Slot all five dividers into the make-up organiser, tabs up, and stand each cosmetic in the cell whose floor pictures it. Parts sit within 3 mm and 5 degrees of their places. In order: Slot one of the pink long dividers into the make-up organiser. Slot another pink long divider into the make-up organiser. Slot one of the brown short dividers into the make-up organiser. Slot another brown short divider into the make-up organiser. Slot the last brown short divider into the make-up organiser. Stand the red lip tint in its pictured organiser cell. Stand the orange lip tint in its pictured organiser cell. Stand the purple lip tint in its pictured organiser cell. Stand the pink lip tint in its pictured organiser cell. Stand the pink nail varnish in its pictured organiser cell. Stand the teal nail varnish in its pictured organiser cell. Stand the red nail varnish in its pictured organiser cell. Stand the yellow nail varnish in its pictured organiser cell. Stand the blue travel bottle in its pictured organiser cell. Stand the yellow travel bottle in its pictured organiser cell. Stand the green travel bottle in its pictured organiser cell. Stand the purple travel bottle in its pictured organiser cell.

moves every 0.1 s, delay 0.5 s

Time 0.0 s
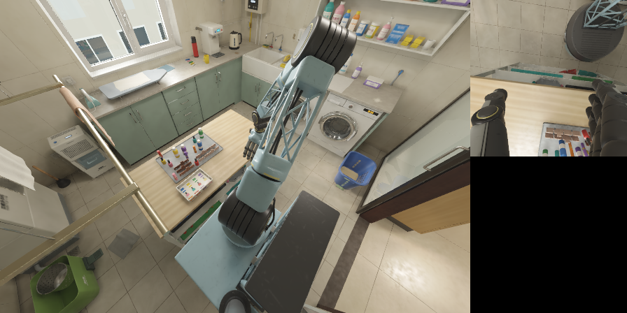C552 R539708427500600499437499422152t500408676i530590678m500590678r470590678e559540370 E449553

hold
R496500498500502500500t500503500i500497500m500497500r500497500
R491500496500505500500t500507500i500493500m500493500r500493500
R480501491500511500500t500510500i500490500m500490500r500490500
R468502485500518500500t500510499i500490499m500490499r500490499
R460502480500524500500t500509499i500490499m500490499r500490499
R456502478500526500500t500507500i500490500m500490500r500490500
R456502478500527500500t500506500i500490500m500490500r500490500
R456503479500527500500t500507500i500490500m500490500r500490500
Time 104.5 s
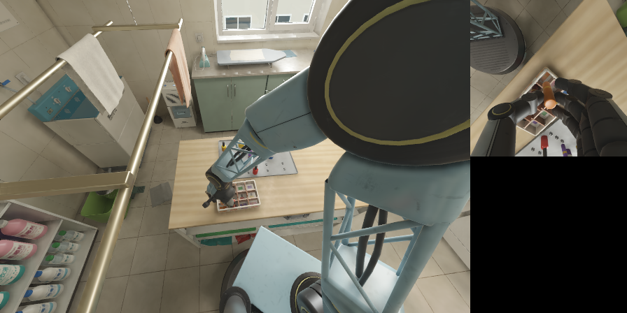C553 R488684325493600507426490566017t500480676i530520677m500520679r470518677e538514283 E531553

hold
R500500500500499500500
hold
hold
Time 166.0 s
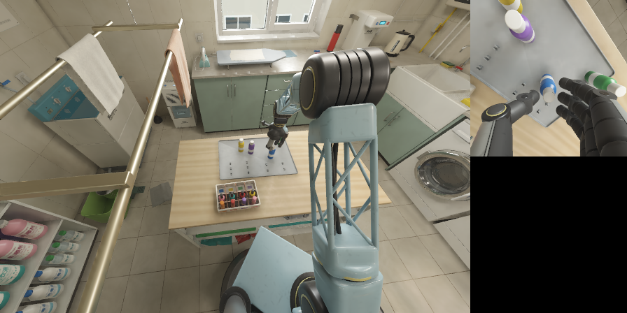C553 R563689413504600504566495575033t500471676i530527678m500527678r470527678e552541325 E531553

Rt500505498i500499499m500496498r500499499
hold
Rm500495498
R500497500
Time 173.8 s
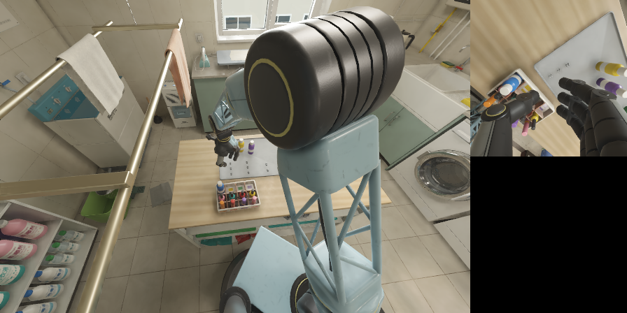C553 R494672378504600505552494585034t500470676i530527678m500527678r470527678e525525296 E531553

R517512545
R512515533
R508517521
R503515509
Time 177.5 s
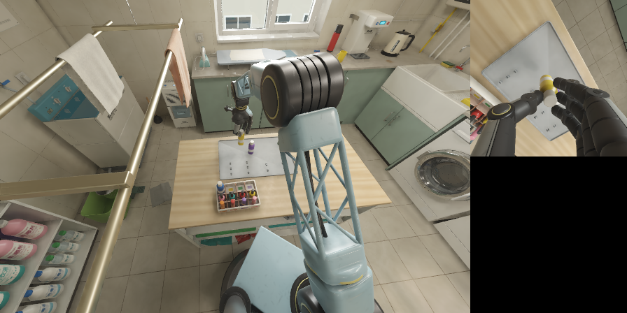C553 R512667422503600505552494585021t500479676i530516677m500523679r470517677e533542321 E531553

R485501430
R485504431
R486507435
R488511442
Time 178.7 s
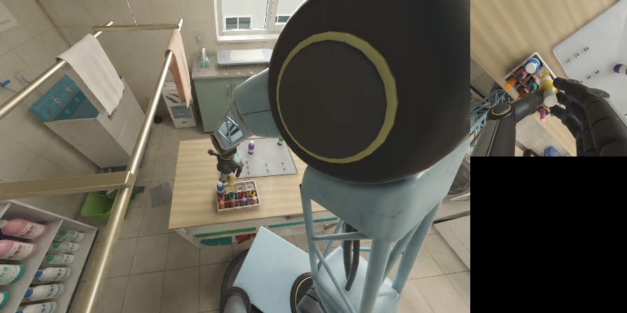C553 R498674351504600507552492585021t500479676i530516677m500523679r470517677e529515280 E531553

hold
hold
hold
hold
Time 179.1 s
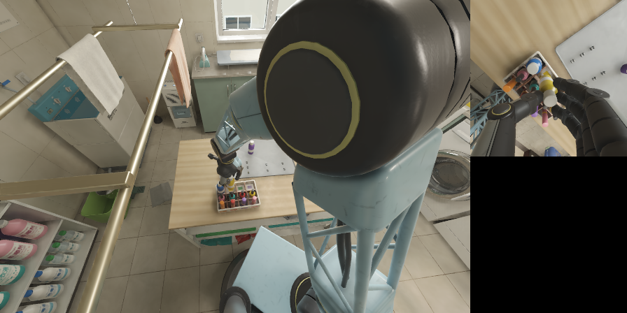C553 R497677350504600506552493585021t500479676i530516677m500523679r470517677e527517282 E531553

R500503500501500499500
R499508499502500499500
R499517499502500499500
R499522499
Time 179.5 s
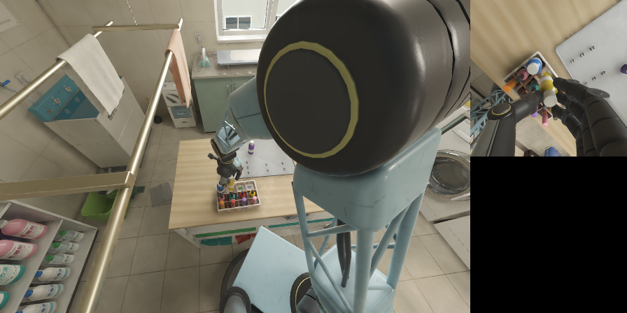C553 R497677350504600506552493585021t500479676i530516677m500523679r470517677e527517283 E531553

R500524500
R500521500
R501515500
R501509499
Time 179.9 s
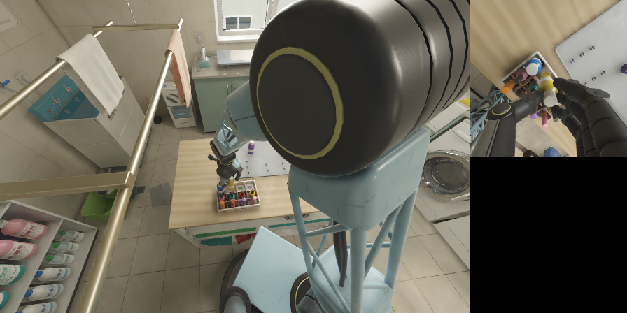C553 R497679350505600507552491585021t500479676i530516677m500523679r470517677e525517283 E531553

R500504499
R500503499t500503499m500494498
Rt500501500m500498499
Rt500499500m500501500
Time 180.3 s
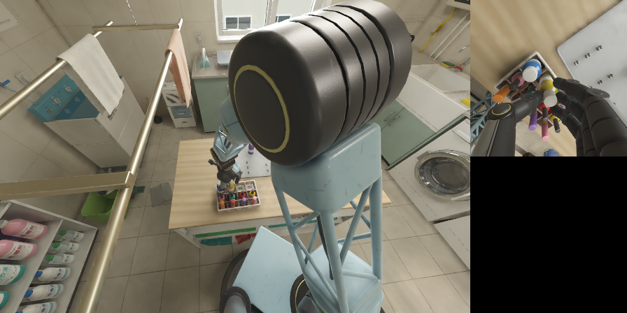C553 R497689350506600508552490585021t500479676i530516677m500523679r470517677e521522288 E531553

Ri500501500r500501500
Rt500499500i500502500m500501500r500502500
R500500500t500499500m500501500
Rt500496500i500504500m500503500r500504500
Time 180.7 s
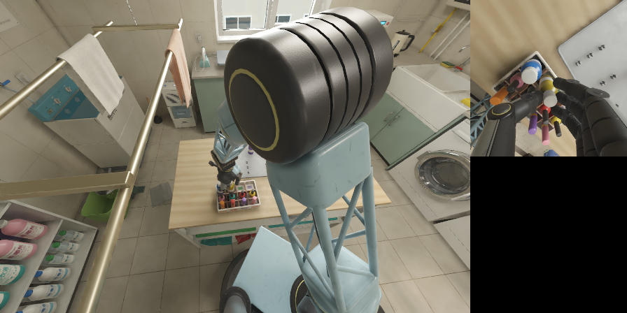C553 R497691350505600508552490585020t500479676i530516677m500522679r470517677e519523290 E531553

Rt500494500i500507501m500504500r500506501
Rm500502500r500506501
Ri500505500m500500499
Rt500499500i500503500r500503500
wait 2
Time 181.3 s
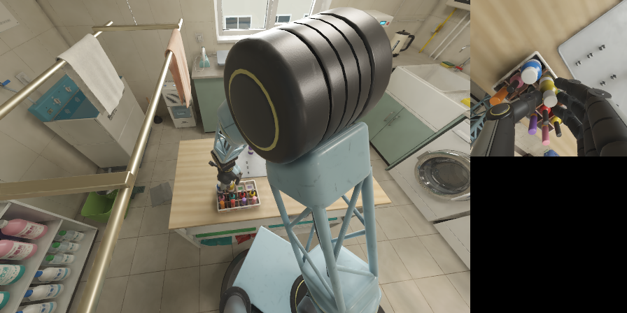C553 R497691350505600508552490585027t500475676i530520677m500526679r470520677e519523290 E531553

hold
R500494500
R501486500t500499500i500502500m500501500r500501500
R502475501
R505468504r500501500
R515468515
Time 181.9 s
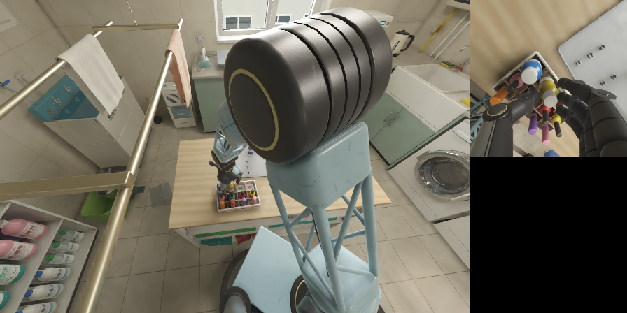C553 R497691350505600508552490585031t500472676i530526678m500526678r470526678e519523290 E531553

R527472528
R539481542499500500500
R546488549
R550495552
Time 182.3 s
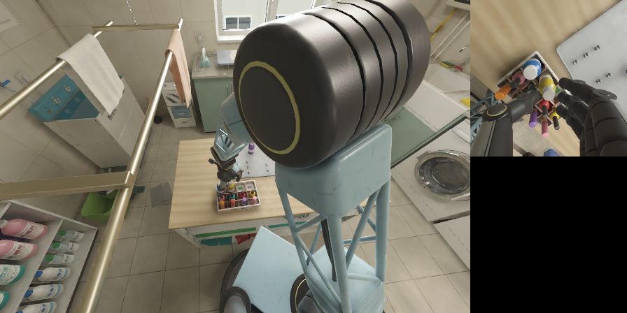C553 R497686350505600508552490585032t500471676i530527678m500527678r470527678e522520286 E531553

R551498553
R551499553500500500500
R551500553499500500500
R551500553
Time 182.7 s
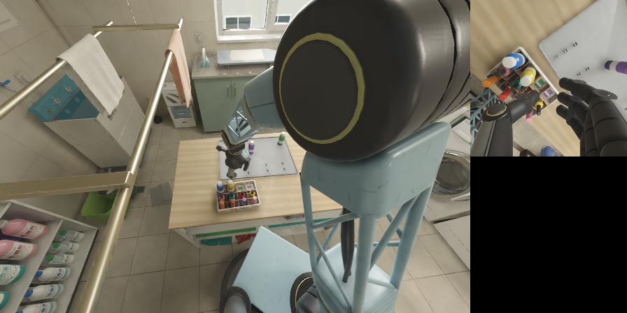C553 R509674363505600508552491585033t500471676i530528678m500527678r470527678e531517286 E531553

R550500553500500501500
R550500552
R551501552
R551501552500500500500
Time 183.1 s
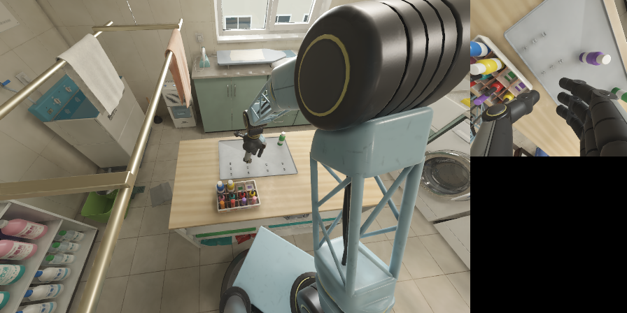C553 R529673384505600507552492585033t500471676i530528678m500527678r470527678e539521298 E531553

R550502553
R550504552500501500500
R548506550
R544507546
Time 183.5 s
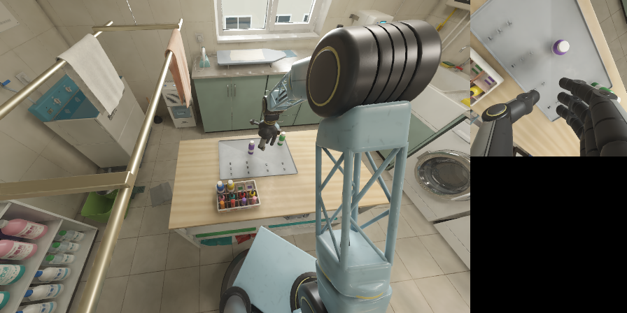C553 R547673403503600505552494585033t500471676i530528678m500527678r470527678e549529311 E531553

R538509540501500500500
R529512530
R520515521
R510514511
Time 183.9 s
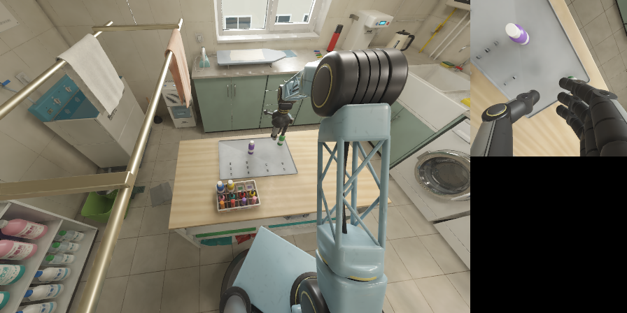C553 R569674427503600504552495585033t500471676i530528678m500527678r470527678e559541325 E531553

R503511504
R500506500
hold
hold
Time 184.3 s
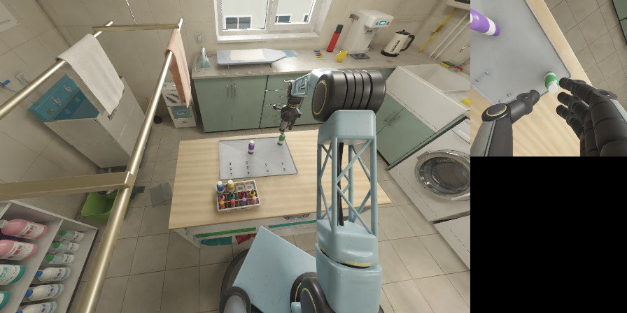C553 R583679442503600504552496585033t500471676i530528678m500527678r470527678e568555336 E531553

hold
hold
R498505499
R497511498
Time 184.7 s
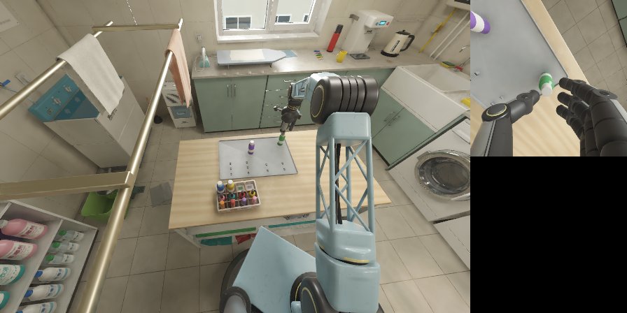C553 R585683444503600504552495585033t500471676i530528678m500527678r470527678e569559339 E531553

R497518498
R499520499t500503500i500499500m500498500r500498500
R500517499t500506500i500495500m500495500r500495500
R500511500i500492500m500492500r500491500
Rt500506500i500490500m500495500r500495500
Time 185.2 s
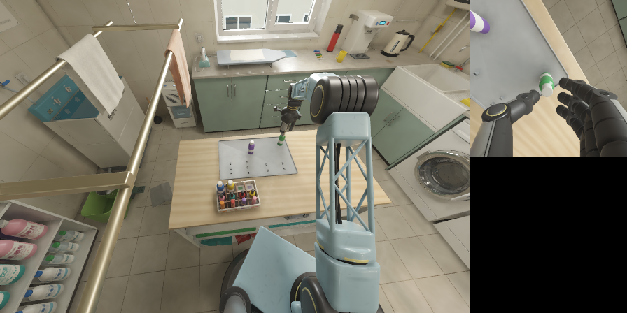C553 R585683444503600505552494585033t500471676i530528678m500527678r470527678e569559339 E531553

Rt500506500i500496500m500495500r500495500
Rt500501500m500499500r500499500
Rt500503499m500497499r500499500
Rt500505497i500499499m500496498r500498499
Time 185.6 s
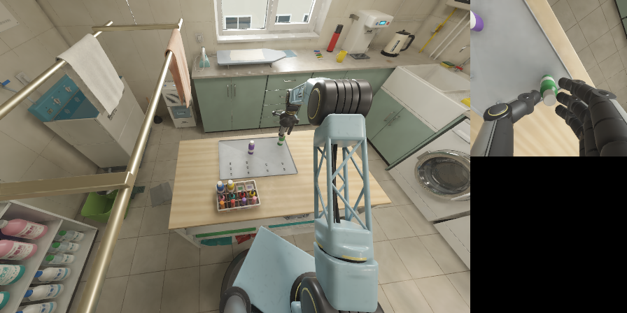C553 R584691443503600504552495585029t500473676i530526678m500525678r470525678e569562341 E531553

Rt500505498
Rt500505498i500498499m500494498r500497499
R501496500i500499500
R501491500
R500479500
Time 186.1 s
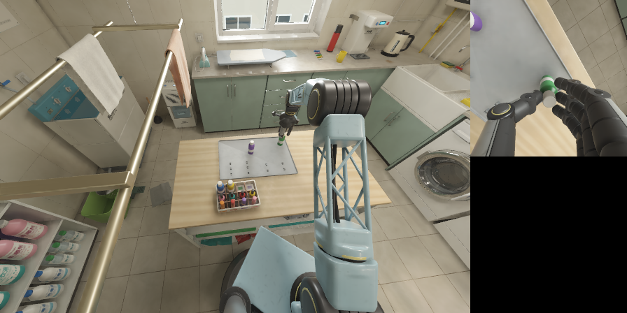C553 R584692443503600505552494585022t500477677i530519678m500522679r470519678e569563342 E531553

R500465499
R499455499
R499452497
R493458491e492476483
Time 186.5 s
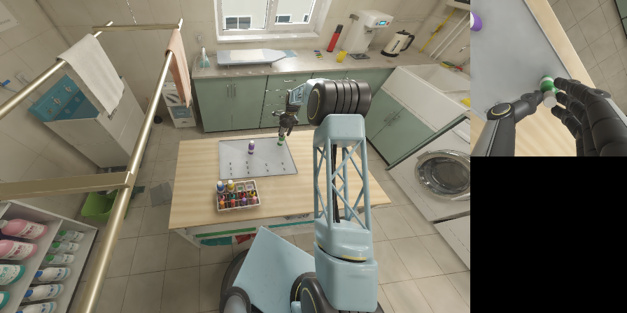C553 R584691443503600505552495585021t500479676i530518677m500522678r470516677e569562342 E531553

R482468479e486471478
R469481463
R461490451
R456496444
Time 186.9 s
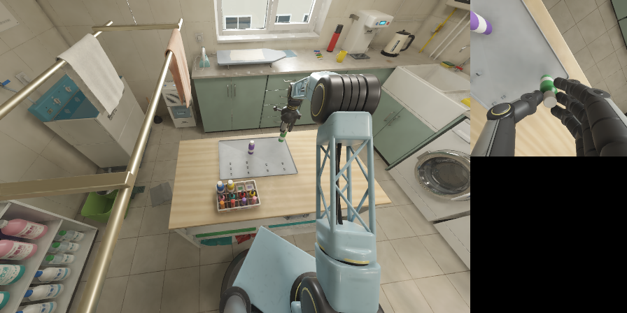C553 R584682443503600505552494585021t500479676i530517677m500522678r470516677e569556338 E531553

R453499442500500500500
R452500442
R453500442
R453499442
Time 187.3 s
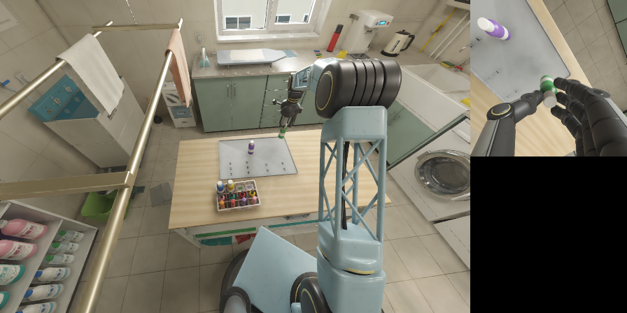C553 R578666435503600505552494585021t500479676i530517677m500522678r470516677e564544329 E531553

R452500441
R452500441500500500500
R453501442
R453503443
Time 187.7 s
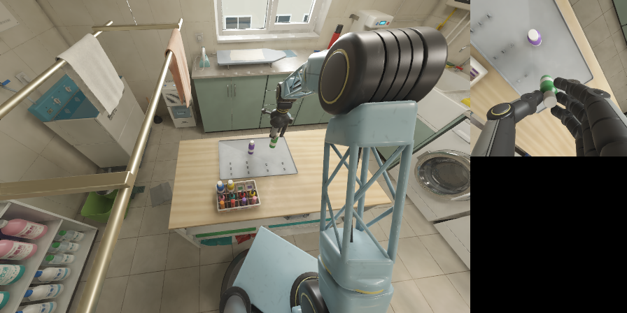C553 R559665412503600506552493585021t500479676i530517677m500522678r470516677e555530313 E531553

R453505443
R456507446
R460509450
R468513460
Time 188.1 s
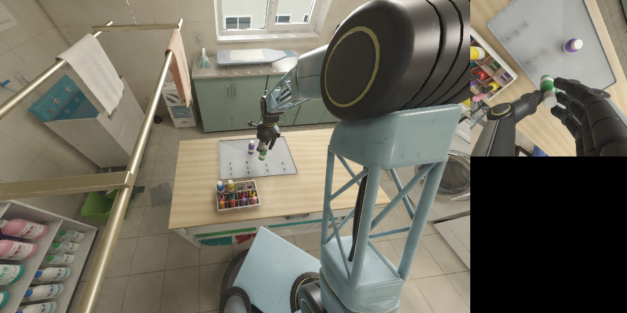C553 R540666389504600506552493585021t500479676i530517677m500522678r470516677e548520298 E531553

R477518471
R486519484
R494516493
R499510498
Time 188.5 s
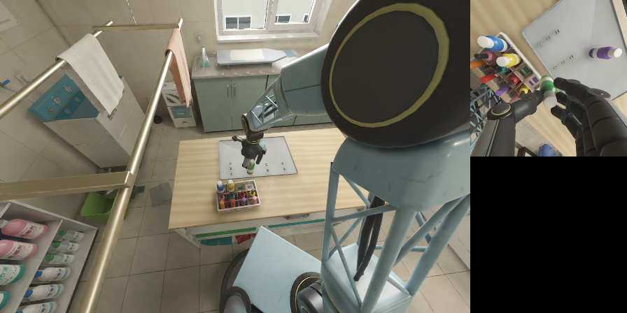C553 R522667366504600507552492585021t500479676i530517677m500522678r470516677e541514285 E531553

R501504500
hold
hold
hold
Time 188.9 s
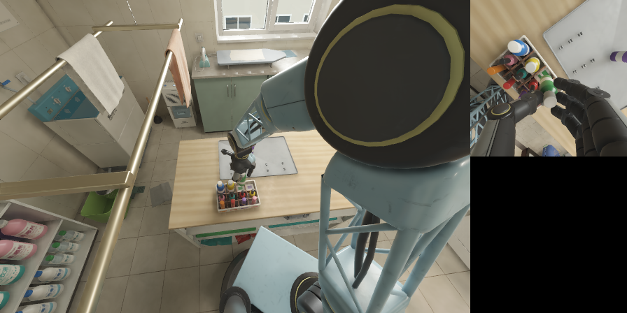C553 R512674353504600507552492585020t500479676i530517677m500522678r470516677e536514282 E531553

hold
hold
hold
R500504500
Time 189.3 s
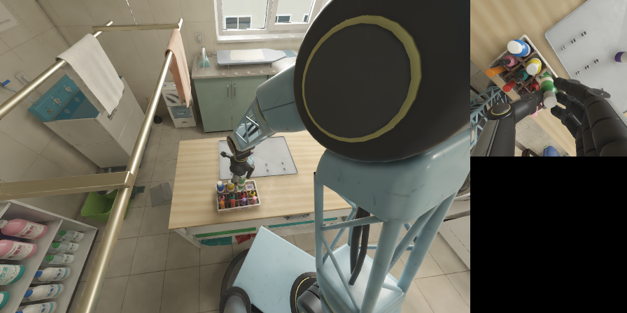C553 R511677353504600506552493585020t500479676i530517677m500522678r470516677e535515284 E531553

R499509500501499499500
R499517500
R499522500
R500524500
R500522500
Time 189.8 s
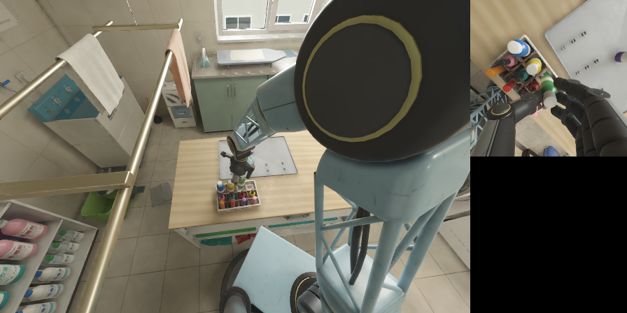C553 R511677353504600506552493585020t500479676i530517677m500522678r470516677e535515284 E531553

R500515499
R500509500
R501505500
R500503500t500503499
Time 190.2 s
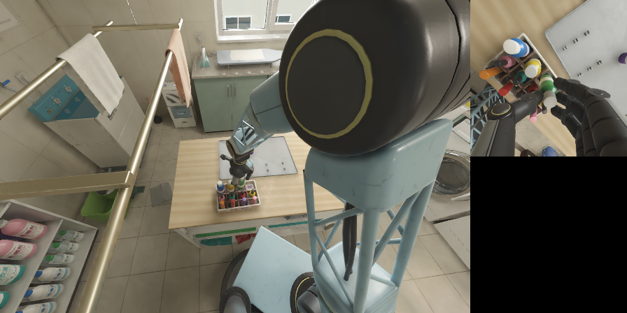C553 R511683353505600507551492585020t500479676i530517677m500522678r470516677e532518288 E531553

R500501500t500501500m500498500
Rt500499500m500501500
Ri500501500r500501500
Rt500499500i500502500m500501500r500502500
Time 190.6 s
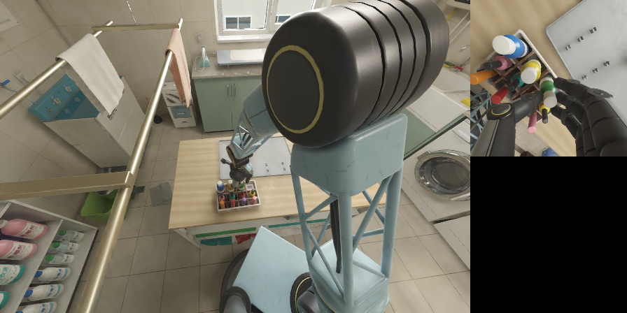C553 R511690353505600507551492585020t500479676i530517677m500522678r470516677e529521293 E531553

Rt500499500m500501500
Rt500496500i500504500m500503500r500504500
Rt500495500i500506501m500505500r500507501
Rm500503500r500507501
Ri500504501m500500499
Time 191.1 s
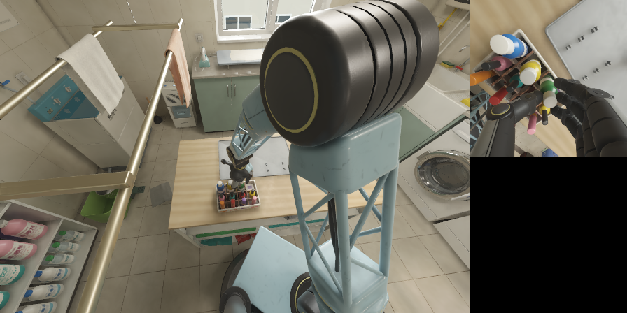C553 R511691353505600507551492585023t500478676i530517677m500524679r470516677e529521293 E531553

Rr500503500
Rt500499500
Ri500501500
hold
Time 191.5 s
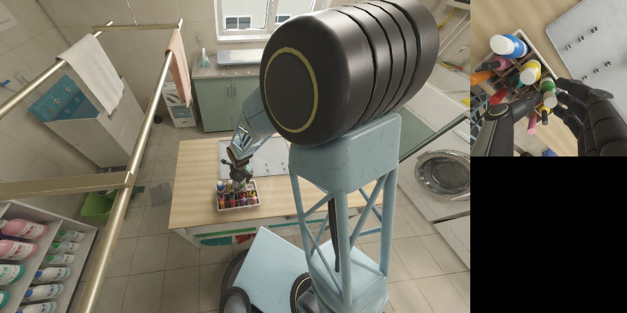C553 R511691353505600507551492585029t500475676i530522677m500527679r470520677e529521293 E531553

hold
R500494500
R501486500t500498500i500502500m500501500r500502500
R501474502
R503466506t500499500
R506466522
R512471540499501500500
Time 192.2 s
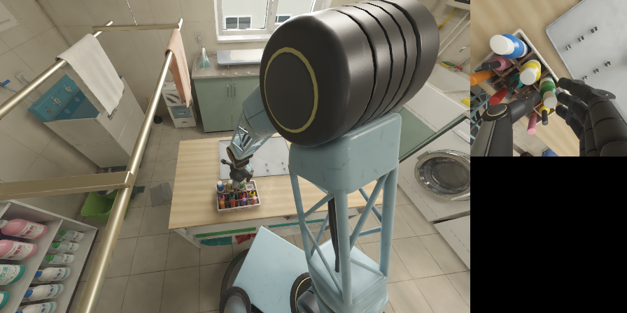C553 R511691353505600507551492585031t500472676i530526678m500526678r470526678e529521293 E531553

R516481558
R519489567499500501500
R520496571
R521499572
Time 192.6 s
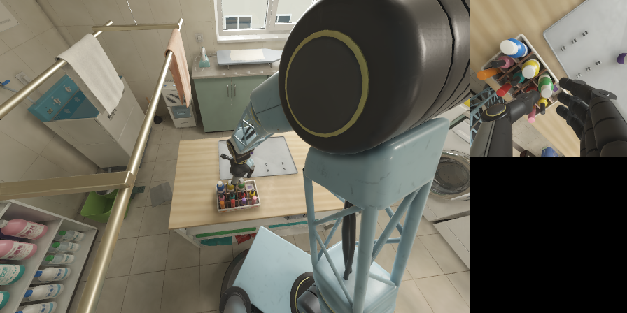C553 R512680355504600507551491585034t500470676i530527678m500527678r470527678e533517288 E531553

R520501572500500500500
R520503570500500500500
R519506564
R516510556500500501500
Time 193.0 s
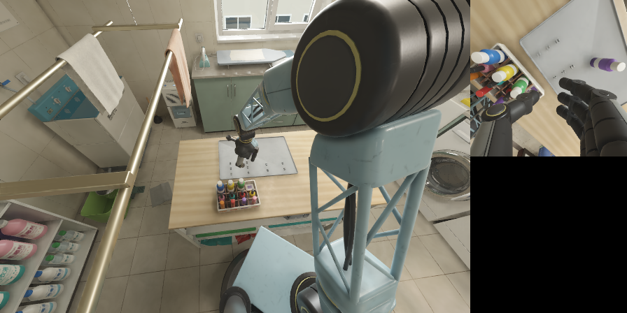C553 R518673378504600506552493585034t500470676i530528678m500527678r470527678e538519294 E531553

R512514542
R508518529
R504517515
R501513505
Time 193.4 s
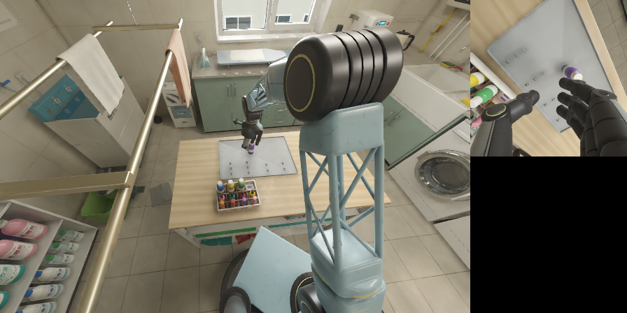C553 R525673403503600504552495585034t500470676i530528678m500527678r470528678e541531312 E531553

R500507500
hold
hold
hold
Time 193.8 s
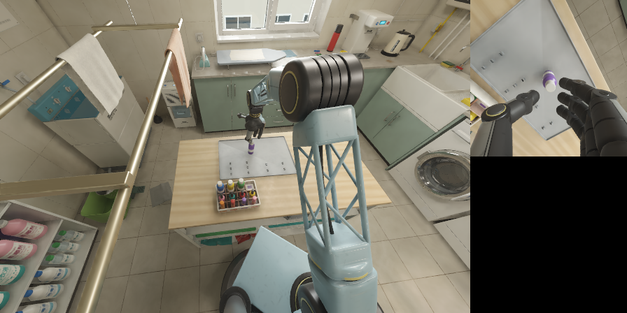C553 R530678421502600503552496585034t500470676i530528678m500527678r470528678e543543325 E531553

hold
R499505500
R498512500
R498519500
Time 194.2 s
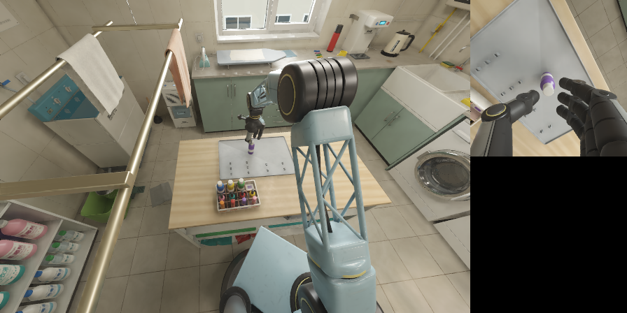C553 R530682423502600504552495585034t500470676i530528678m500527678r470528678e543545327 E531553

R500520500t500502500i500498500m500499500r500499500
R501517500t500506500i500494500m500496500r500495500
R501511500t500509500i500491500m500492500r500492500
R500505500t500505500i500495500m500490500r500494500
Rt500505500i500494500m500496500r500495500
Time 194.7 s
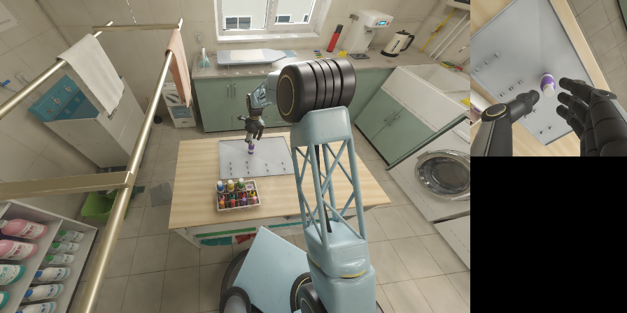C553 R530684423502600504552495585034t500470676i530528678m500527678r470528678e542546328 E531553

Rt500501500i500499500m500499500r500499500
Rt500504498i500499499m500499499
Rt500505498i500499499m500497499r500499500
Rr500499499
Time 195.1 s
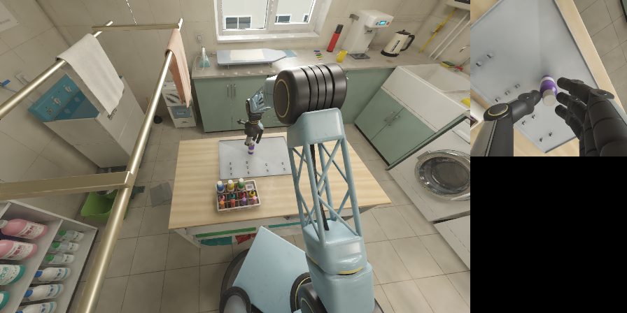C553 R530691423502600504552495585028t500474676i530524678m500525678r470525678e542549330 E531553

Ri500498500m500495499
R500497500
R500491500t500504499
R500479500
R500466499e497484486
R500456499e498479482
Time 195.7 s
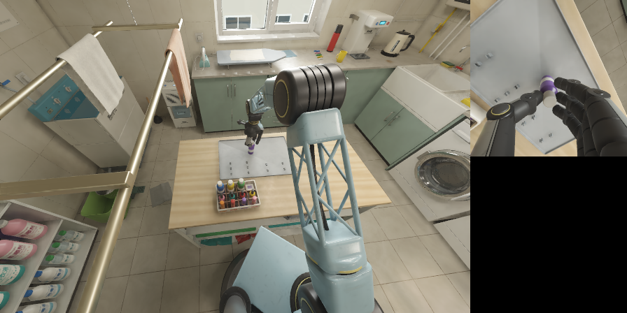C553 R530691423502600504552495585021t500478676i530518678m500523678r470519678e542549331 E531553

R500453498e501479481
R500458489e503476478
R498468473500500499500e502472472
R496479454e500467464
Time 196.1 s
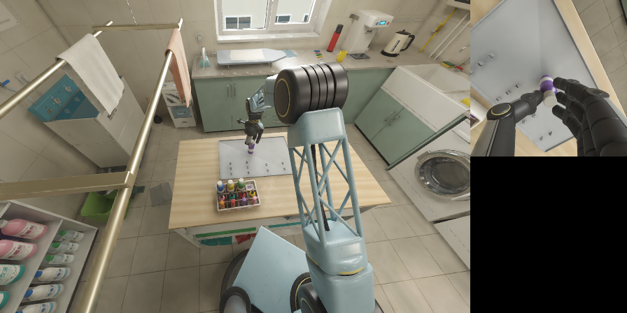C553 R530688423502600504552495585021t500479676i530516678m500523679r470519677e542548329 E531553

R495489439
R496496430500500500500
R495499427
R495501426500500499500
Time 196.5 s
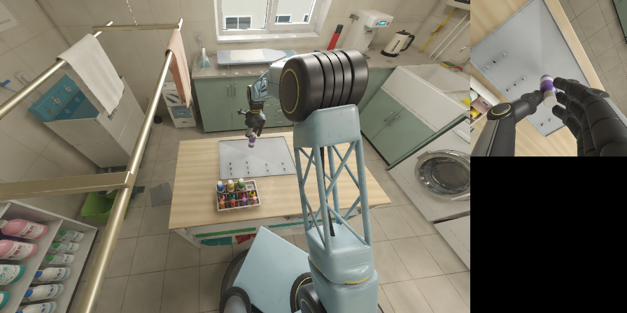C553 R530671422502600505552495585021t500479676i530516678m500523679r470519677e542539321 E531553

R494503427
R495506431
R496510438
R497516451499500500500
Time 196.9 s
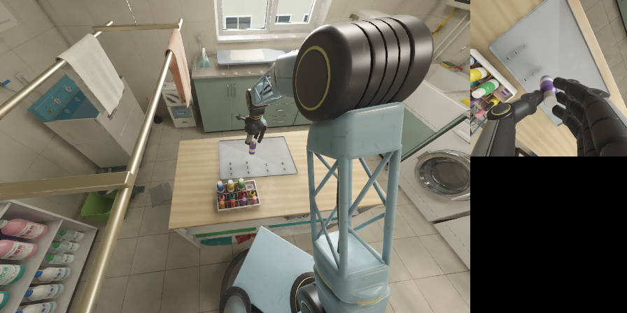C553 R528665399503600506552493585021t500479676i530516678m500523679r470519677e543525305 E531553

R497521467m500494498r500499500
R498521482
R500517493
R500510498
